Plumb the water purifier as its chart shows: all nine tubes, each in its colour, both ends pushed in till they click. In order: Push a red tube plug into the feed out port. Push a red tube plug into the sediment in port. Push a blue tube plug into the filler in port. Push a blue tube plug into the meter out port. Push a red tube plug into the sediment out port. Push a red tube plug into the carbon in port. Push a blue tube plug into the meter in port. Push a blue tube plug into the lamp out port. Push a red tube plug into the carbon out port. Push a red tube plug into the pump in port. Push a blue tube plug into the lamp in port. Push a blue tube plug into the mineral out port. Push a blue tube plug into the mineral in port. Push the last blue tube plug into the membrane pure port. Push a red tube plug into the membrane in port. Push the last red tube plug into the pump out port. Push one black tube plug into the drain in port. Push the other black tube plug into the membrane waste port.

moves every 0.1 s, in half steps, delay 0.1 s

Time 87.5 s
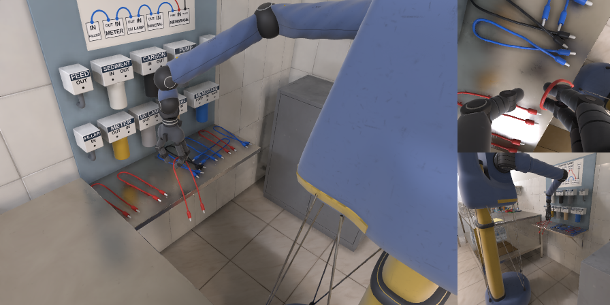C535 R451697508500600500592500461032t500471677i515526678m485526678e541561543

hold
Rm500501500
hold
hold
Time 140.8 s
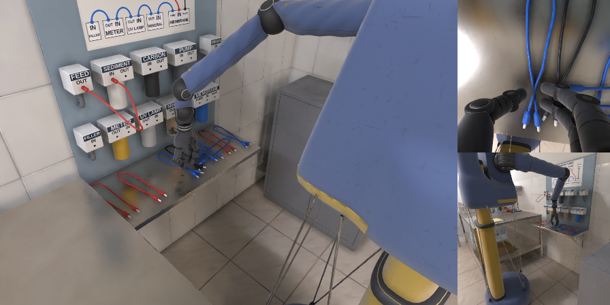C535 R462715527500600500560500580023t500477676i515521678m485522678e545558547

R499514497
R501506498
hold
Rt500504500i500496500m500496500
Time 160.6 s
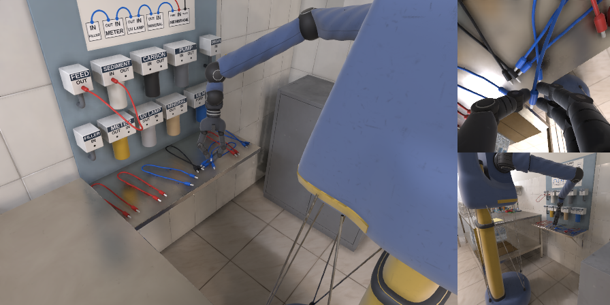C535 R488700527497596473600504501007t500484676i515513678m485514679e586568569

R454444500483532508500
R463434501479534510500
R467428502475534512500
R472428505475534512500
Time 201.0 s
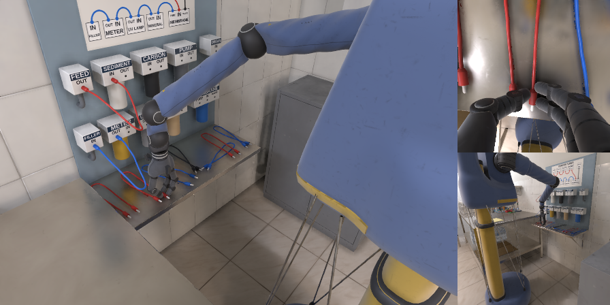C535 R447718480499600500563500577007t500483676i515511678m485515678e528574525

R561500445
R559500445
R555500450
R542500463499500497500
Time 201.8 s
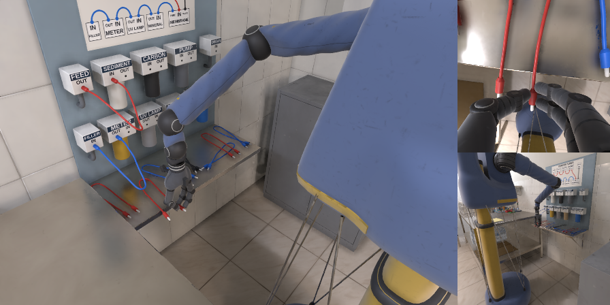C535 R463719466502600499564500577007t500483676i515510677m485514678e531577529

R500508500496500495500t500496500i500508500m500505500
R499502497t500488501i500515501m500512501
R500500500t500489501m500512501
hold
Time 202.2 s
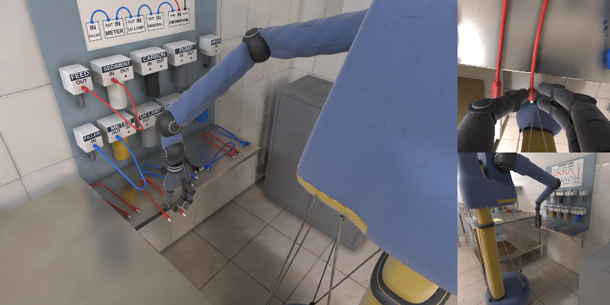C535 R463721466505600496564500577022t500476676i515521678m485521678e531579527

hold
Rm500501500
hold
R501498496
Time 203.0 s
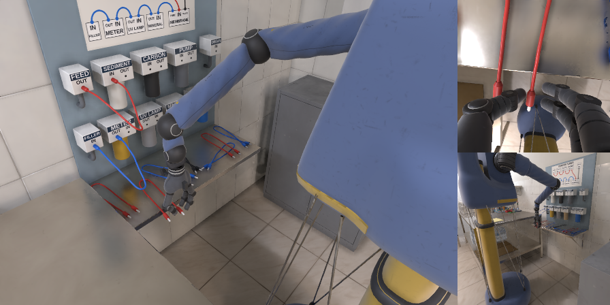C535 R462722464500600501566499575023t500477676i515521678m485522678e531580526

R499498497t500504500i500495500m500495500
Rt500504500i500495500
Rt500504500i500495500m500495500
Rt500504500i500495500m500495500
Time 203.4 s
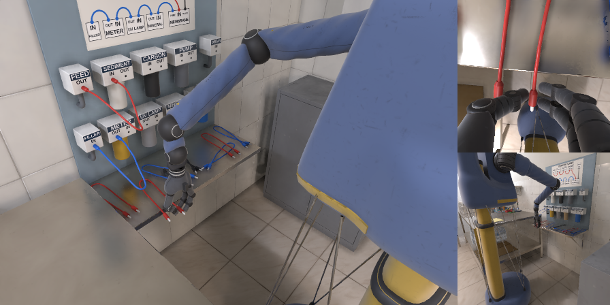C535 R462722464500600501566499575014t500481676i515517678m485518678e531580526

Rt500504500i500495500m500495500
Rt500499500i500495500m500501500
Rt500501500i500499500m500499500
Rt500505498i500497498m500495498
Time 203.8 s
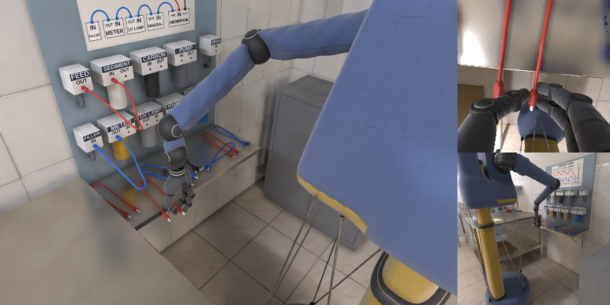C535 R462722464500600501566499575011t500481677i515512679m485516679e531580526

Rt500510496i500495497m500492497
Rt500512496i500493497m500491497
Rt500511496i500492497m500491497
hold
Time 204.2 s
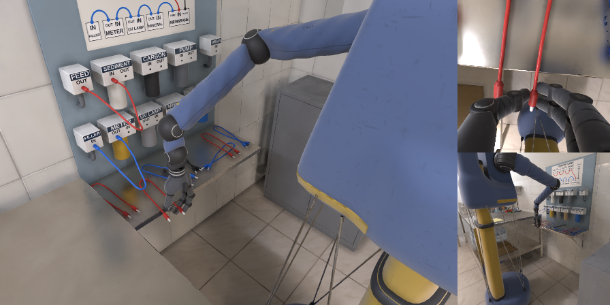C535 R462722464500600501566499575008t500484676i515512678m485515678e531580526

hold
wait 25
R503486495500508500500
R508470491500516500500t500513495i500489496m500489496
R516442487500530500500t500514494m500488495
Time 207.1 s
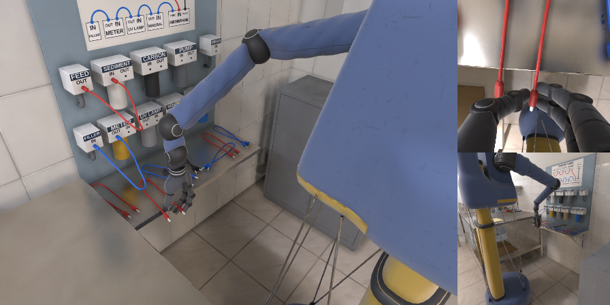C535 R463719464500600501570500571007t500484676i515512678m485514678e531579528

R525418481498544499500
R527396477497558501500i500489495
R527384482496566499500
R522374488495572497500
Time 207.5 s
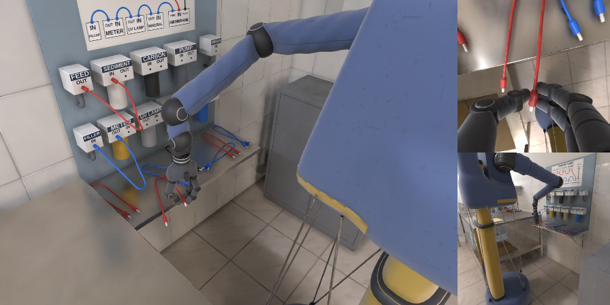C535 R468699460499600499592502539007t500484676i515512678m485514678e537574535

R516372498493574496500
R506372506491576496500
R501372513491576496500e528454538
R500370517491578496500e529446539
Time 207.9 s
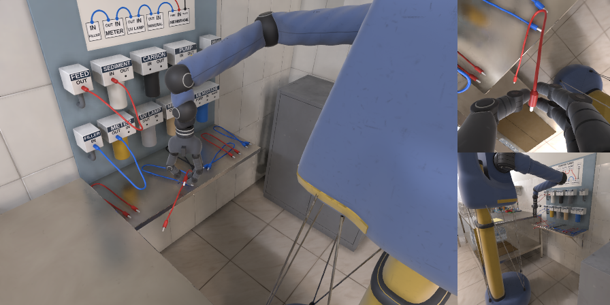C535 R470676461498600494600501492007t500484676i515512677m485514678e541568542

R500368517491578496500
R500370517489578495500
R500370517488578497500
R498372518489576498500
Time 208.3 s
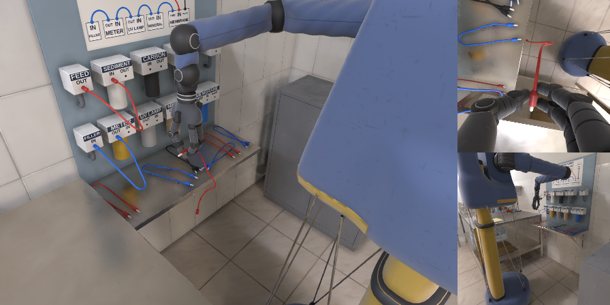C535 R470650465495599489580497440007t500484676i515512677m485514678e548557550

R495372521491578496500e527426528
R485384526488576497500e527390528
R471400536487572498500
R450424553486564500500e532370517
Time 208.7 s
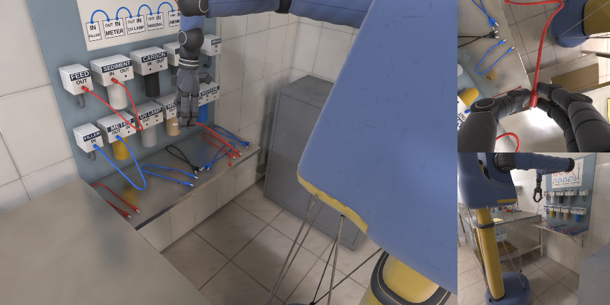C535 R468625471489598486537491408007t500484676i515512677m485514678e554541556

R431448567486560500500e529368510
R415454580487558505500e528420509
R412470580484556506500e520494509
R407464587486556507500
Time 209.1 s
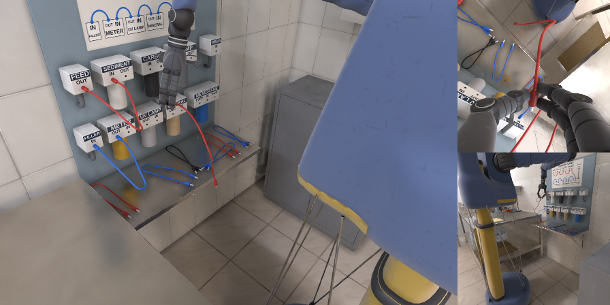C535 R453615485480596483495481402007t500484676i515512677m485514678e559520558

R410472584487554505500
R411478578487552505500
R411482571489550505500
R422488558494542506500
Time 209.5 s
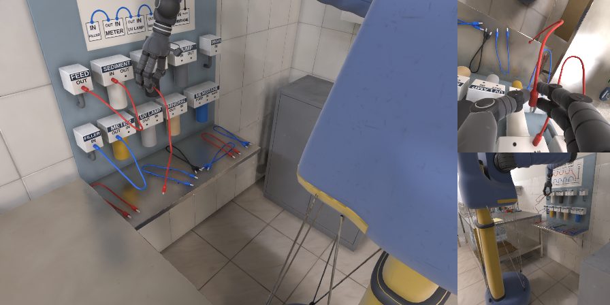C535 R432609505470594482456470415007t500484676i515512677m485514678e558524558

R435494543496532502500e471510483
R453498526499520502500e478502485
R469498513501512503500
R488500504
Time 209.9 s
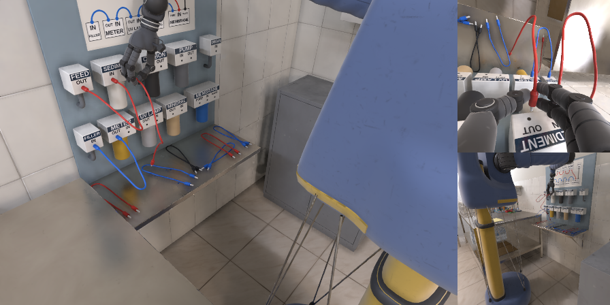C535 R421609512467593485443467425007t500484676i515512677m485514678e554524555

hold
hold
hold
hold
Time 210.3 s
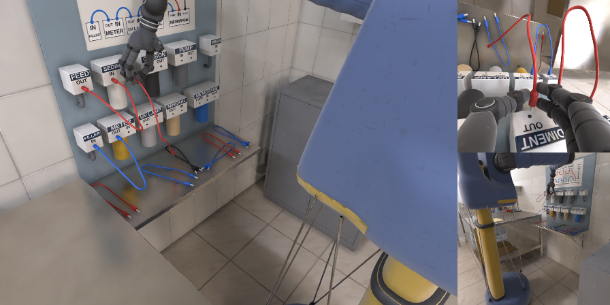C535 R421609512466593486443467425007t500484676i515512677m485514678e554524555

hold
R499498494
R497498493
hold
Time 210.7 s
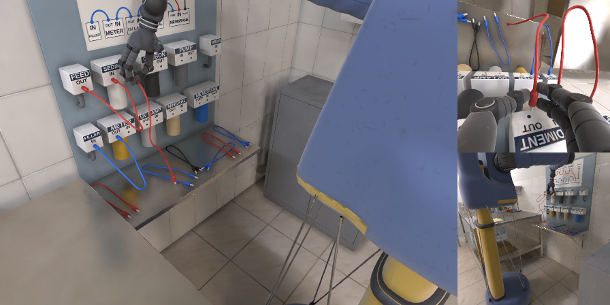C535 R421609512466593486443467425007t500484676i515512677m485514678e554524555

hold
hold
hold
hold
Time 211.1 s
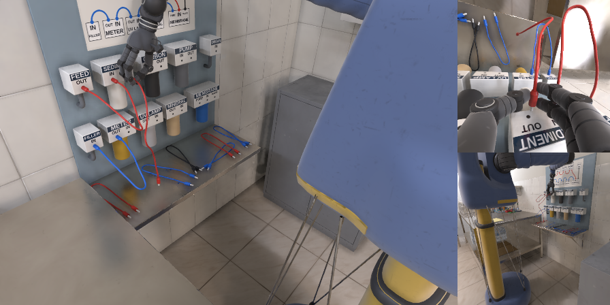C535 R420609512466593486443467425007t500484676i515512677m485514678e553524555

hold
hold
hold
hold
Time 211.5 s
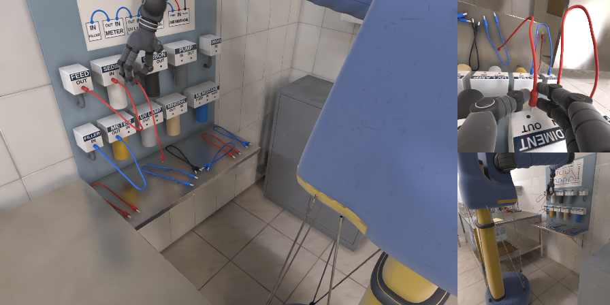C535 R420609512466593486443467425007t500484676i515512677m485514678e553524555

hold
hold
hold
hold
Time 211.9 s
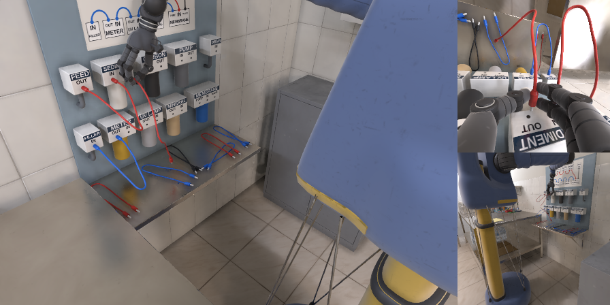C535 R420609512466593486443467425007t500484676i515512677m485514678e553524555

hold
hold
hold
hold
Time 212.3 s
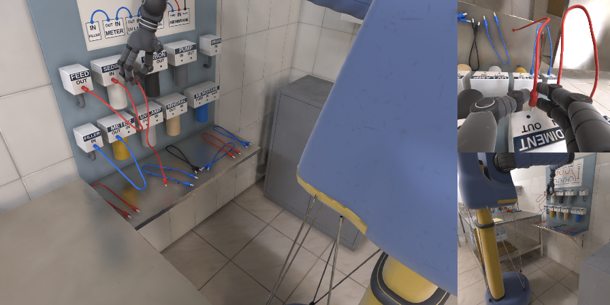C535 R420609512466593486443467425007t500484676i515512677m485514678e553524555

hold
R497498501499502497500
R494498506
R493498507
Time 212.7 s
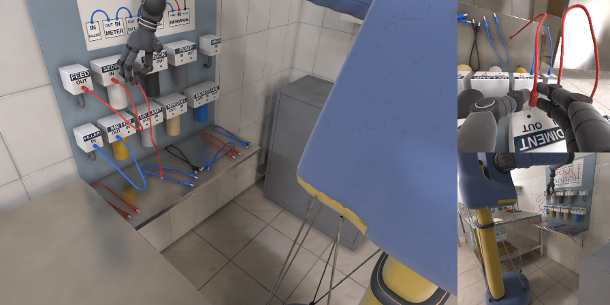C535 R420609512467593486442468425007t500484676i515512677m485514678e553524555

R493498507
R494498506
R495498504
R494498501500502500500
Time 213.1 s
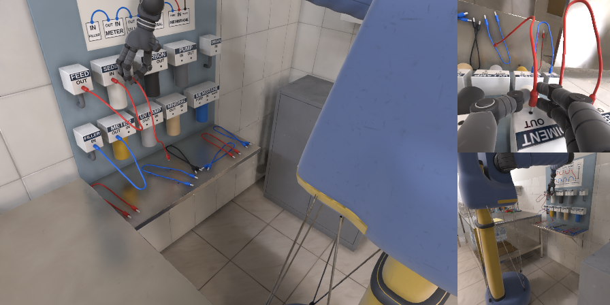C535 R419610515467593486442468426007t500484676i515512677m485514678e552524554

R493496503
R492496504
R492498504
R494498501
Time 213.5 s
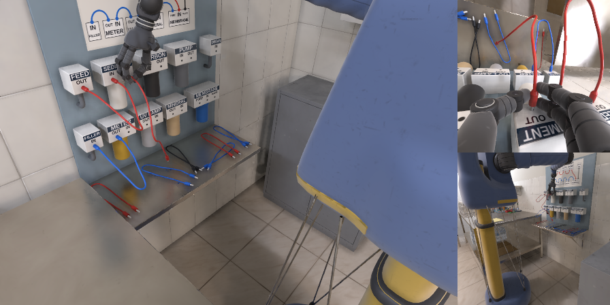C535 R417609516467593486441468426007t500484676i515512677m485514678e551524553

hold
hold
hold
hold
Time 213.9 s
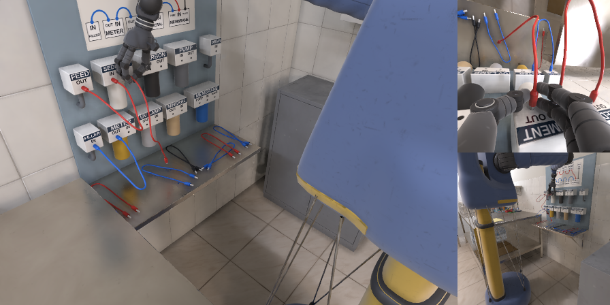C535 R417610516467593486441468426007t500484676i515512677m485514678e551524553

hold
hold
hold
R497498498
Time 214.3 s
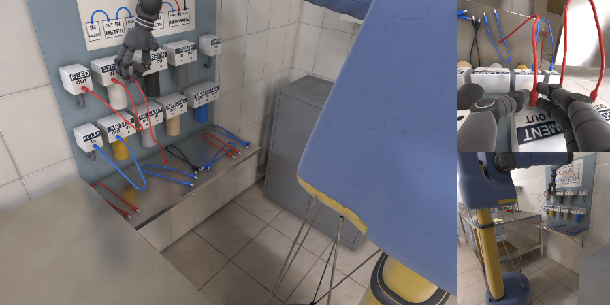C535 R417610516467593486441468426007t500484676i515512677m485514678e551524553

R494498501
Rt500509496i500494497m500493497
Rt500500499i500503500m500501499
Rt500493500i500510500m500507500
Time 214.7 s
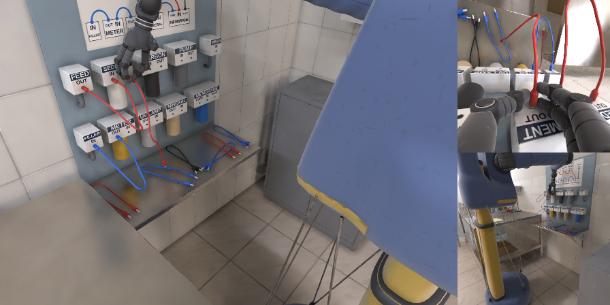C535 R416610517467593486441468426008t500483676i515513677m485515678e550525553

R499496497t500493501i500510501m500508501
Rt500493501i500509501m500507501
Rt500497500i500503500m500503500
Rt500499500
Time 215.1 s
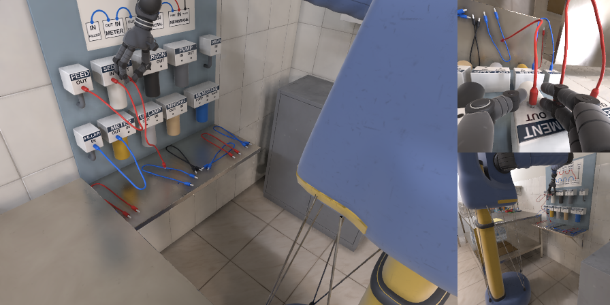C535 R416610517467593486441468426024t500476677i515522678m485522678e550524553

R502498494501502503500t500501500
R512500486508510513500
R522500478515518520500t500504500i500497500m500496500
R520498482513514516500t500505500i500496500
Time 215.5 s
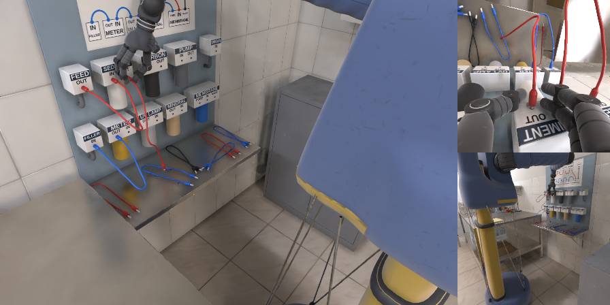C535 R418610515459591493439467428022t500477677i515522678m485522678e555526556

R508496488504506508500t500505500m500496500
Rt500505500i500496500m500496500
R496500495500500500500t500505500i500496500m500496500
Rt500505500i500496500m500496500
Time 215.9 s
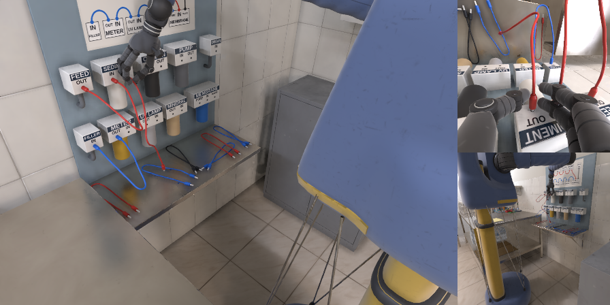C535 R419610514456590496438466429011t500483677i515517678m485517678e557527557

Rt500499500i500496500m500495500
Ri500496501m500501500
Ri500496501
Ri500495500m500501500
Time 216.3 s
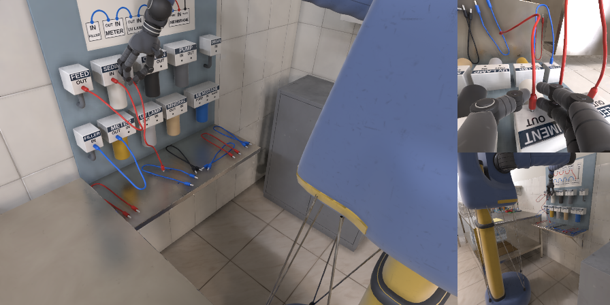C535 R419610514456590496438466429010t500482677i515512679m485516678e557527557

Ri500494500
Ri500494500
Rt500501500i500494500
Rt500503499i500496498m500497499
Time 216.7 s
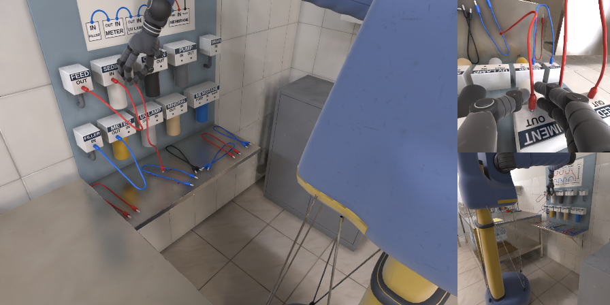C535 R419610514456590496438466429009t500482677i515509679m485517678e557527557

Rt500510496i500492496m500492497
Rt500516494i500488494m500488496
Rt500517493i500487494m500489496
Rt500514495i500490496m500491497
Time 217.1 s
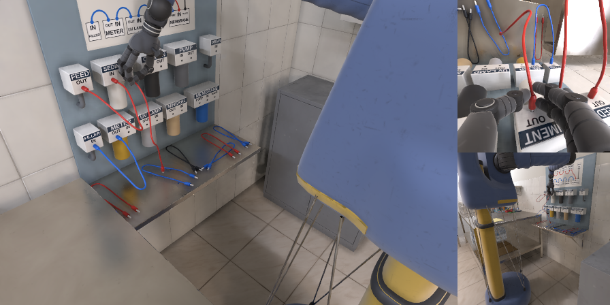C535 R419610514456590496438466429004t500484676i515506678m485514677e557527557

Rt500508497i500493497m500494498
Rt500507498i500495498m500496499
Rt500507497
Rt500509497i500493497m500494498
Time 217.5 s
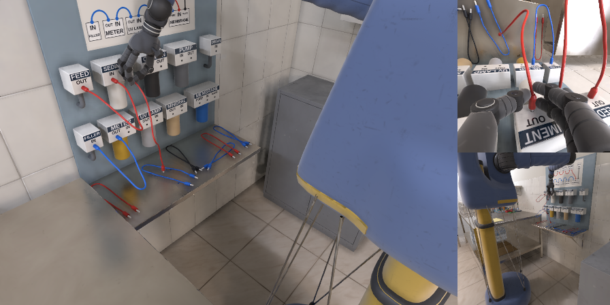C535 R419610514456590496438466429005t500483677i515507678m485514678e557527557

Rt500511495i500491496m500492497
Rt500512495i500490496m500491497
Rt500514494i500489495m500490496
Ri500488495
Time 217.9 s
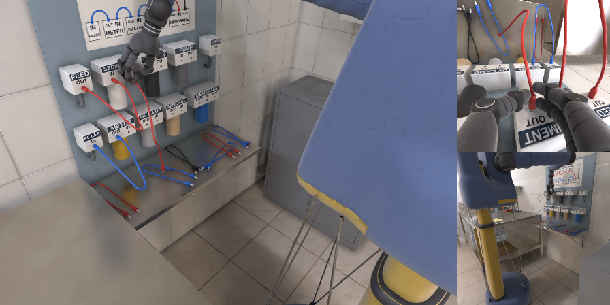C535 R419610514456590496438466429004t500484677i515507678m485514678e557527557

Rt500514494
Rt500512495i500491496m500492497
Rt500510496i500493497m500494498
Rt500508497i500494497m500495498
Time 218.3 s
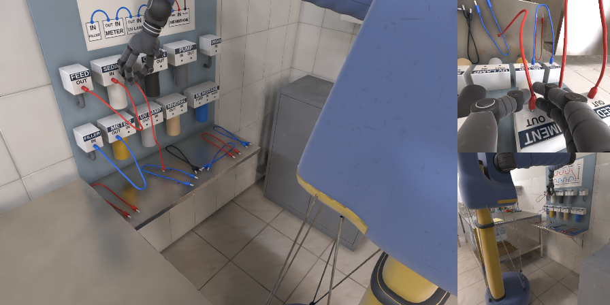C535 R419610514456590496438466429004t500484677i515506678m485514678e557527557

R499494497496500495500t500510496i500492497m500494498
R497490501486502485500t500511495i500491496m500492497
R493488503485502483500t500512495i500490496
R489492505t500514494i500489495m500490496
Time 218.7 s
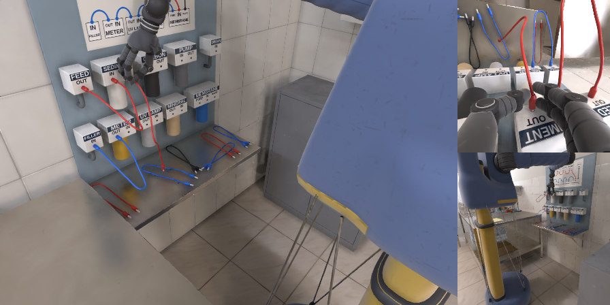C535 R419609514463592490435466432004t500484676i515506678m485514678e554526555

R488494507t500515494i500488495m500489496
R488496511500500500500t500516493i500488494
R488496511
hold
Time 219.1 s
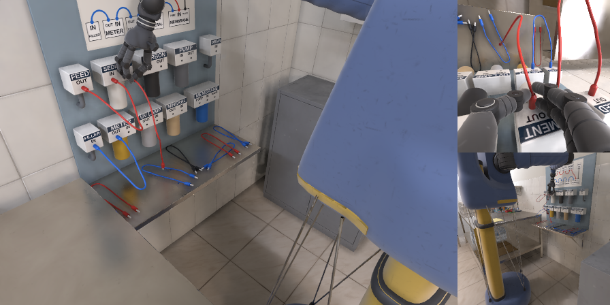C535 R417608516464593489434467433003t500484676i515505678m485514678e552526554

R491498503
hold
hold
hold
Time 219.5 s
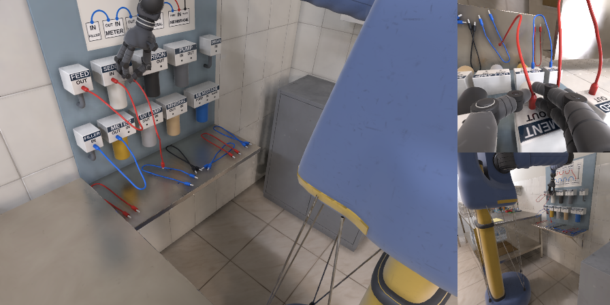C535 R417608516464593489434467433003t500484676i515505678m485514678e551526554

R498498499
R503498495i500489495e507494504
Rt500510496i500496497m500494497e505494503
Rt500499498i500509499m500503499
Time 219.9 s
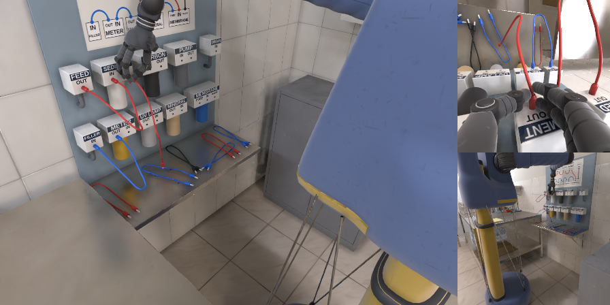C535 R417608516464593489434466433003t500484676i515506678m485514678e552525554

Rt500492500i500517500m500510500
R502496494t500490501i500517501m500510501
Rt500491501i500512501m500508501
Rt500496500i500505500
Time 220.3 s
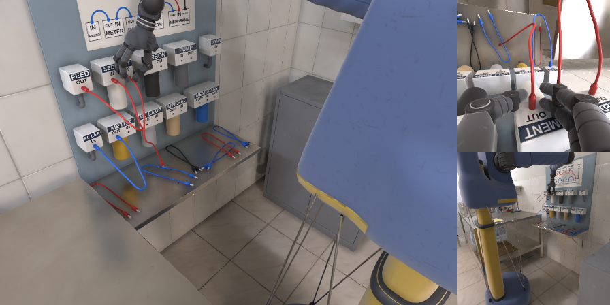C535 R417608515464593489434466433026t500475677i515523678m485523678e552524554

Rt500499500i500501500m500501500
Rt500501500
hold
hold
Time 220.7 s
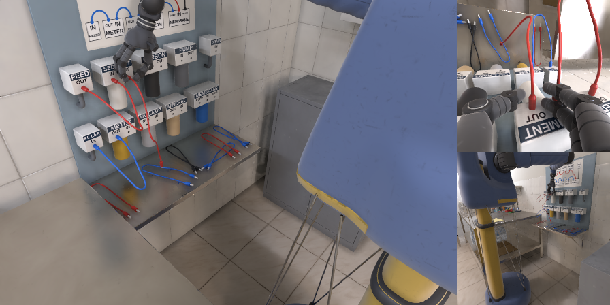C535 R417608515464593489434466433028t500474676i515525678m485525678e552524554

hold
hold
hold
hold
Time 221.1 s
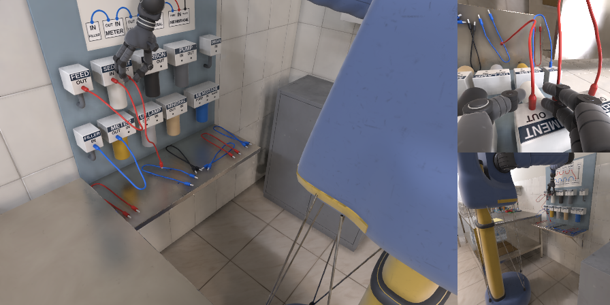C535 R417608515464593489434467433028t500475676i515525678m485525678e552524554

hold
hold
hold
hold
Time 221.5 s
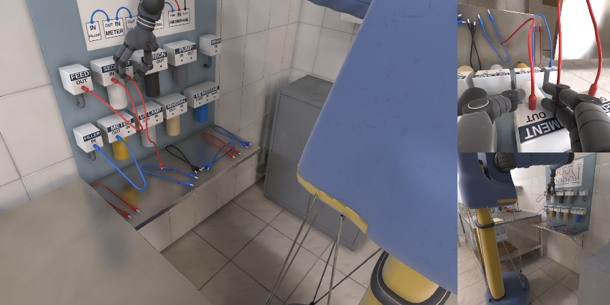C535 R417608515464593489434467433028t500475676i515525678m485525678e552524554

hold
hold
hold
hold
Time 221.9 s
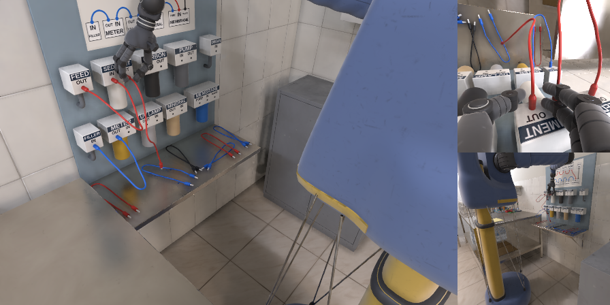C535 R417608515464593489434467433028t500475676i515525678m485525678e552524554

R508488496t500499500
R519478493497502501500t500497500i500502500m500502500
R538474494489510505500
R557478495482518509500t500496500i500504500m500504500
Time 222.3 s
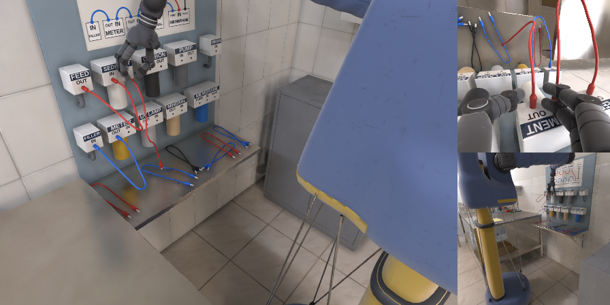C535 R420606515463592489433465434030t500473676i515525678m485525678e554524555

R573494503471526511500
R579506508463532516500t500499500i500502500m500502500
R581528509456538519500t500498500i500502500m500502500
R576542505452542521500m500502500
